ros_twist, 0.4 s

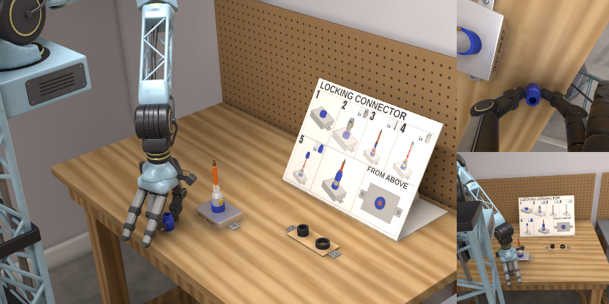R 328 -112 30, 1 0 -100, -96 -26 -1, 27, tips 0 -27 176, 30 122 160, 0 24 179, -30 125 157. Camera -577 -1513 1071, 55 69 -46, 75 -65 -8

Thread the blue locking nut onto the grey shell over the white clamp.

twist: {linear: {x: 0.003, y: -0.001, z: 0.035}, angular: {x: 0.00, y: 0.00, z: 0.00}}
gripper: {position: 0.009}
thumb: {thumb_x: 0.000, thumb_y: 0.030, thumb_z: -0.012}
index: {index_x: 0.000, index_y: -0.033, index_z: 0.028}
middle: {middle_x: 0.000, middle_y: -0.047, middle_z: -0.021}
ring: {ring_x: 0.000, ring_y: -0.029, ring_z: 0.026}
